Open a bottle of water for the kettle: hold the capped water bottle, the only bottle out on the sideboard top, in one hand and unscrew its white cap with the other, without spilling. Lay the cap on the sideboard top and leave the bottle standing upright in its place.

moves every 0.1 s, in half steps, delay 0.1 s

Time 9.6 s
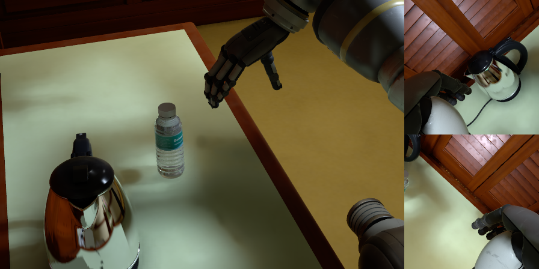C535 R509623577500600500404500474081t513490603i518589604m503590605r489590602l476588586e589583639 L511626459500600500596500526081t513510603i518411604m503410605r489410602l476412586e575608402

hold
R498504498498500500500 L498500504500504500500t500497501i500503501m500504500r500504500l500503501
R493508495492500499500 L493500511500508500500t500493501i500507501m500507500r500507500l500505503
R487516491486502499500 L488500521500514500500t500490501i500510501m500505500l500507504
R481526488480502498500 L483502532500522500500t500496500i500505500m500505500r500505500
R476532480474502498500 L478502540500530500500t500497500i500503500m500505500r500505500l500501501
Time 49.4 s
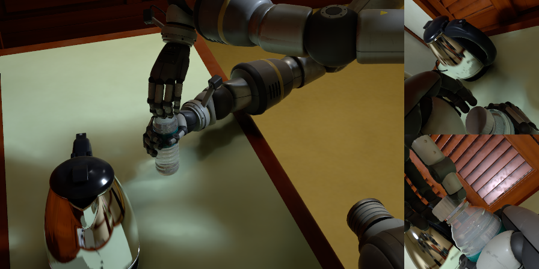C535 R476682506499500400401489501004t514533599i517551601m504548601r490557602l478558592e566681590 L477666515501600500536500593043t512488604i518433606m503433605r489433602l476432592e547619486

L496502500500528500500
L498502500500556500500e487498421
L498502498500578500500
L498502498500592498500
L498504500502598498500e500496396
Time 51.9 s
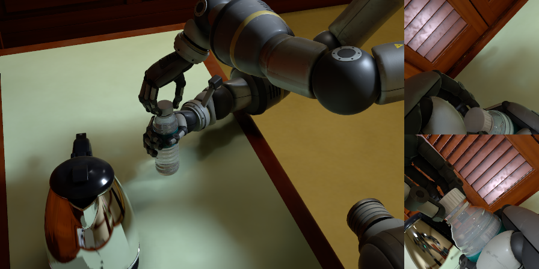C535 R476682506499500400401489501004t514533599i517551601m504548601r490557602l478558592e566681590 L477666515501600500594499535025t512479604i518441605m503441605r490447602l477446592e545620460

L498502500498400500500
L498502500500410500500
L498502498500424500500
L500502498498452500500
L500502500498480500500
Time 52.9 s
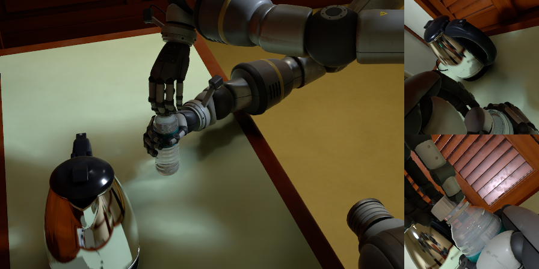C535 R477682506499500400401489501004t514532600i517550601m504548601r490557602l478558592e566681589 L477666515500600500536500593026t513479604i518441605m503441606r490447602l477446592e547620487

L496500498500558500500i500499500m500500499r500499500l500499500
L498500496500580500500t499501500m500499500r500498500l500498500
L498502498500594498500r500498500l500498500
L498504500500600498500t499502500i500498500m500497500r500497500l500497500e502496395
L498504500502600498500t499506500i500495500m500494500r500493500l500493500
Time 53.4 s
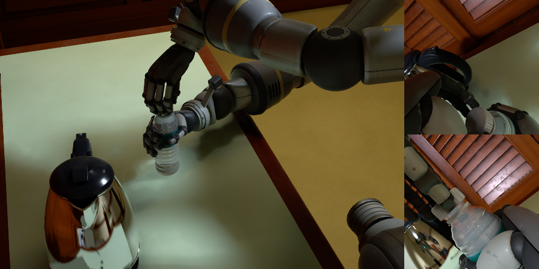C535 R476682506499500400401489501004t514533599i517550601m504548601r490557602l478558592e566681590 L477666515500600499585500553030t513482604i518439606m503439605r490445602l477444592e545620461

L500502498502600498500t499508500i500494500m500494500r500489500l500489500
L498502498502598500500t500497500i500503500m501503500r500503500l500503500e513502428
L498502500502596500500t500493500r500505500l500504500
L498500500502594500500i500506500
L496502498500586500500t500495500i500506500m500505500r500505500l500503500
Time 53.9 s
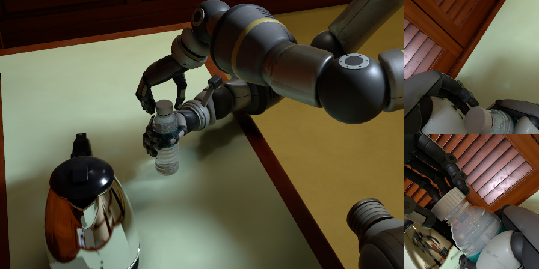C535 R476682506499500400401489501004t514533599i517550601m504548601r490557602l478558592e566681590 L477666515500600499597500475032t513483605i518438606m503438605r489443602l476441592e547620446

L496502498500574500500t500501500i500501500m500505500r500506500l500506500
L498500500500546500500t500495499i500504499m500501500r500501500l501502500
L498500500500520500500t500487497i499507498m500501499
Lt500486496
Lt500487497m500502499
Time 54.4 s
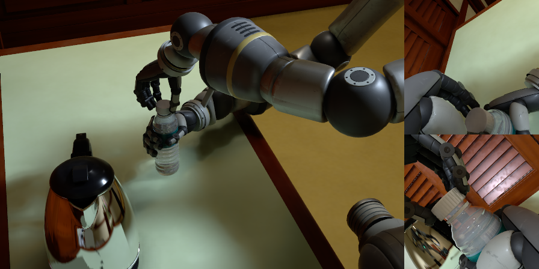C535 R476682506499500400401489501004t514533599i517550601m504548601r490557602l478558592e566681590 L477666515500600500571500429027t513480604i518441606m503441606r489447602l477444592e548623443

R500512500 L498500500500476500500i500509498m500504499r500501500l500501500
L498500500500446500500
L498500500500424500500
L498500500500410500500t502486497
L498500500500402500500t502485496i499509498m501505498
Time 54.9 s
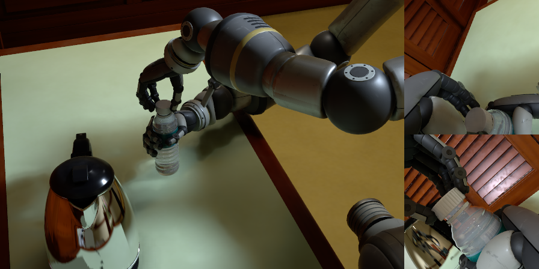C535 R476682506499500400401489501004t514533599i517550601m504548601r490557602l478558592e566681590 L477666515500600500593500463026t512479604i518441605m503441605r489447602l477445592e548621445

L498500500500400500500t502484496i499510498
L496500500500400500500t503482495i499511497
L498500500498400500500e488494587
L498500500498398500500
L498500500498400500500
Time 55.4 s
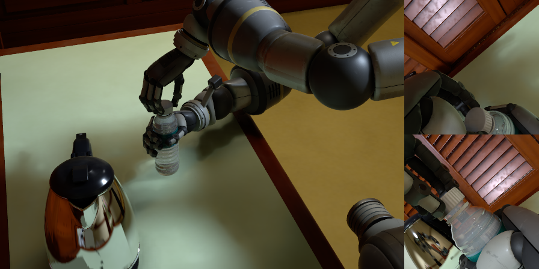C535 R476682506499500400401489501004t514533599i517550601m504548601r490557602l478558592e566681590 L477666515501600500590499543025t512479604i518441605m504441605r489447602l477445592e545620460

L498500500500410500500
L498500500500424500500
L500502500500452500500
L500498500498480500500
Rt499526487l500499500 L498494496
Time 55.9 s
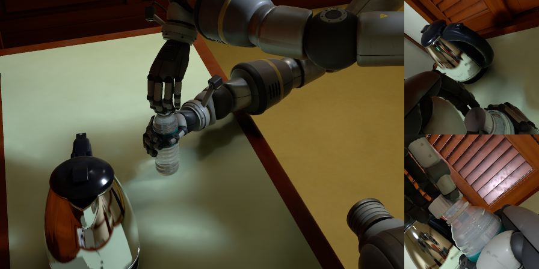C535 R476682506499500400401489501004t514533599i517550601m504548601r490557602l478558592e566681590 L477665515501600500537500593025t512479604i518441605m504441605r489447602l477445592e547620486

L498494498
L498496500
hold
hold
hold
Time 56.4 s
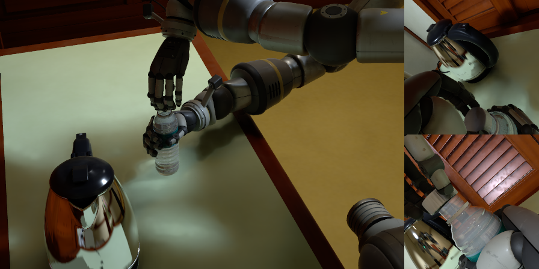C535 R476682506499500400401489501004t514532600i517550601m504548601r490557602l478558592e566681590 L477664515500600499536501593025t512479604i518441605m504441605r489447602l477445592e547619486

L498488496
Rt499521490i500490497 L499472492500504500500e492476475
R500510500t499507497i500497499l500499500 L504466478502514500500e486466437
R500508500t500499500i500501500l500501500 L510470461500526500500e487468405
R500506500m500501500r500501500 L517484444500532500500e491480384
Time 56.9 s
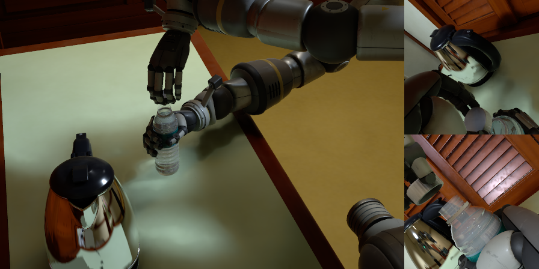C535 R476682506499500400401489501006t515531600i517551601m504548601r490557602l478558592e566681590 L477659513500600499541500591025t512479604i518441605m504441605r489447602l477445592e545615480

R500504500m500502500r500502500l500501500 L522500438500536498500
R500502500t499503499i500499500r500502500l500501500 L522518436502538498500
R500500500t498500500i500501501m500504501r500504500l500504500 L522530438502540498500
R502498500t498493501i500508502m500510502r500507500l500507500 L521544444500540500500
R500498500t497486503i500517503m500515503r500509500l500510500 L518552452500540500500
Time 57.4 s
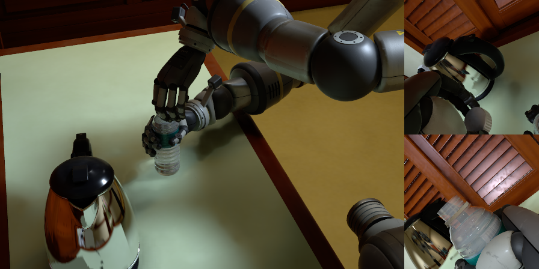C535 R476682506499500400401489501017t515524601i517556602m504552602r489561602l478562592e566681590 L483661495500600500571500570025t512479604i518441605m504441605r489447602l477445592e547615445

R500498500t497480502i500523502m500517503r500510500l500513499 L515560462500538498500
R500496500t498477501i500523500m499515502r500511500l500512498 L511566469500538498500
Rt500486500i500513500m499514501r500511500 L508570475500538500500
Rt501491500i500507500m500512500r500511500l500505498 L506572479500538500500
R500500500t501493500i500505500m500512500r500511500l499506498 L505574485502538500500
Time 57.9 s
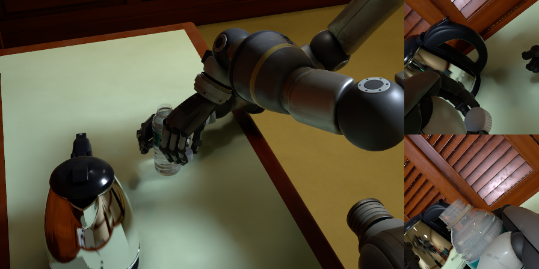C535 R476681506499500400401489501070t512499604i517585605m503576605r489578603l478579590e566681590 L486678486500600499591500541025t512479604i518441605m504441605r489447602l477445592e554624430

Rt501492499m500511500r500509500l499507497 L503574490502538500500
R500500500t500494499r500507499l499506497 L503570494500528500500
Rm500504500 L502566496500516500500t504482495e508526499
R500498500l500502499 L500554498500508500500
L500540498
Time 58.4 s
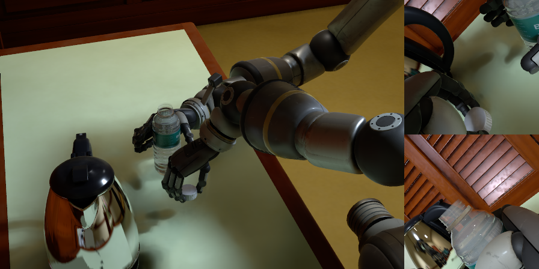C535 R476681506499500400401489501081t512489603i517588605m503589605r489590602l477586587e566680591 L487696484500600499599500517025t514479604i518441605m504441605r489447602l477445592e557632427

L502532500
R500500500i501502499 L500524500t501483495
Rt501501500 L500514500
Ri501503499
hold
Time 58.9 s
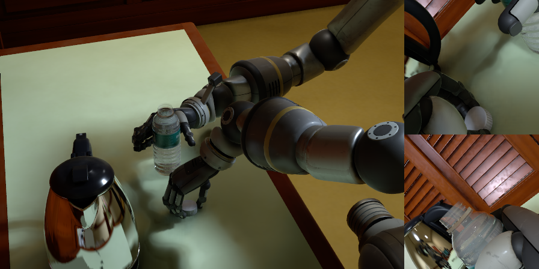C535 R476680506499500400401489501081t512489603i518587605m503590605r489590602l477588586e566680591 L487702484500600499599500516025t514478604i518440605m504441605r489447602l477445592e558635428

Ri500503499
hold
Rt500499500i499499500 Lt500483495
hold
hold
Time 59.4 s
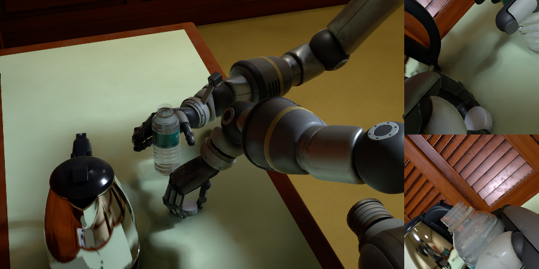C535 R476680506499500400401489501081t513489603i518589604m503590605r489590602l477588586e566680591 L487702484500600499599500516025t514478604i518440605m504441605r489447602l477445592e558635428

hold
hold
R501500506 Lt501490497i499507498m500503499
R500500516 Lt500498500i500501500m500501500
R500500526 L502500500t500501500i500499500m500499500r500499500l500499500
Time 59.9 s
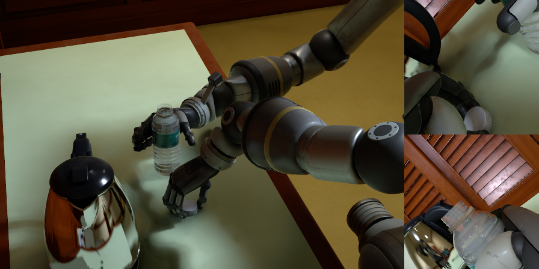C535 R476680507499500400401489501081t513489603i517589604m503590605r489590602l477588586e566680591 L487702484500600499599500516026t513478604i518440605m504440605r489447602l477445592e558635428

R499500534
R500498542 L500500500i500499500m500499500r500498500l500498500
R501496550 L498496500t500501500i500499500m500499500r500498500l500498500
R501494558 L500484500t500504500i500496500m500496500r500496500l500495500
R502490564e514484539 L502466500t500510500i500492500m500492500r500490500l500490500
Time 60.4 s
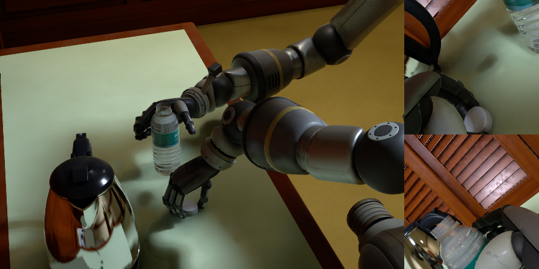C535 R476680518499500400401489501081t513489603i517589604m503590605r489590602l477588586e569678598 L487701484500600499599500516030t513481604i518438605m503438605r489445602l477443592e558634427

R500484566e512480541 L506444497t500511500i500491500m500490500r500488500l500485500
R500482564e512482537 L512424497t500511500i499490500m500489500r500486500l500486499
R501480556e513488529 L521410492i499495500m500494500r500489500e505448469
R501478550e514492523 L531404489m500498500e511444465
R502478540e510490519 L537410484e517450464
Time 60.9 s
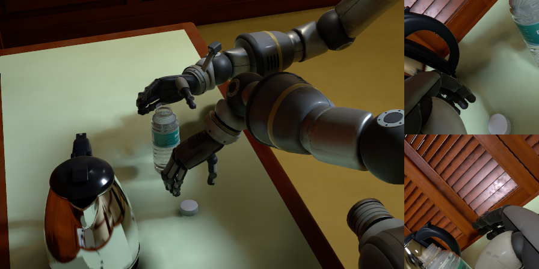C535 R477676533499500400401489501081t513489603i517589604m503590605r489590602l477588586e572675606 L490685484500600499599500516056t513494605i518426606m503426605r489428603l477425592e558626423

R501480532 L541424484e519458466
R500484522 L533446487
R499486514 L523466492
R499494508 L514484497
hold
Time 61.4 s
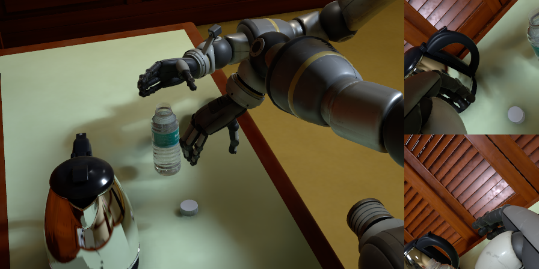C535 R477671541499500400401489501081t513489603i517589604m503590605r489590602l477588586e574672610 L499668480500600499599500516057t513495605i517426606m503426605r489425603l477424591e562616415

R500500500
hold
hold
hold
hold
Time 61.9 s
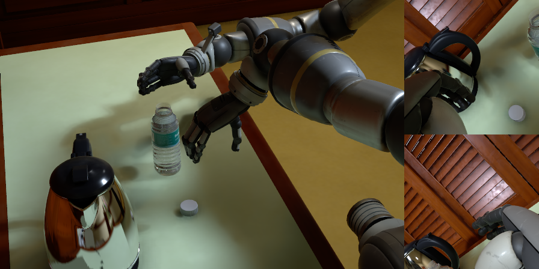C535 R477670541499500400401489501081t513489603i517589604m503590605r489590602l477588586e574672611 L500667480500600499599500516057t513495605i517426606m503426605r489425603l477424591e563616415

hold
hold
hold
hold
hold
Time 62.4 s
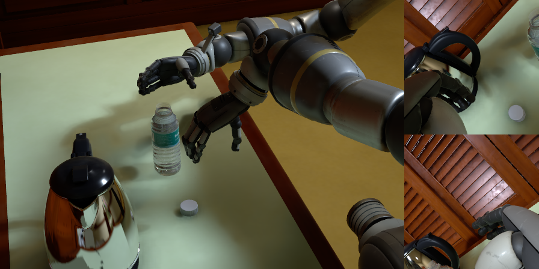C535 R477670541499500400401489501081t513489603i517589604m503590605r489590602l477588586e574672611 L500667480500600499599500516057t513495605i517426606m503426605r489425603l477424591e563616415

done
